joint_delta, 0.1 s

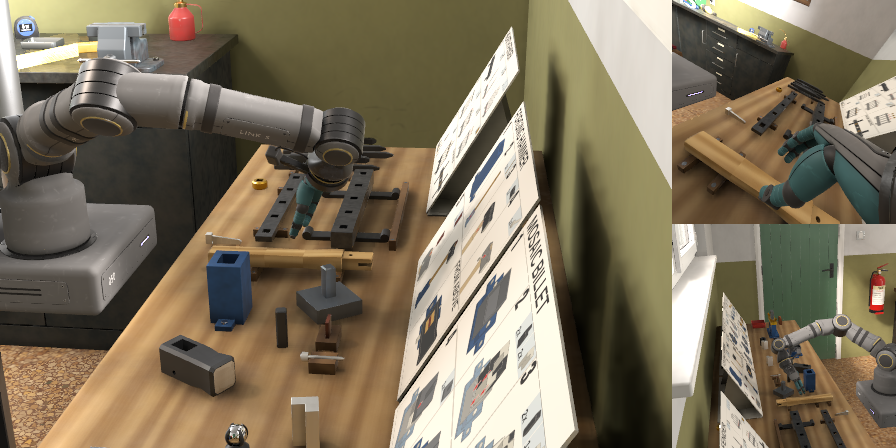R joints -134 -60 -120 72 -10 88 -77, 467 -1 864, -37 0 -93, 0 100 0, 43, tips 13 12 105, 18 67 106, 4 67 105. Torso joints 456. Camera 727 -1342 1396, -14 92 -36, 99 14 -2

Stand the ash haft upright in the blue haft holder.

R509490495524491476492492t500505499i500497499m500498499
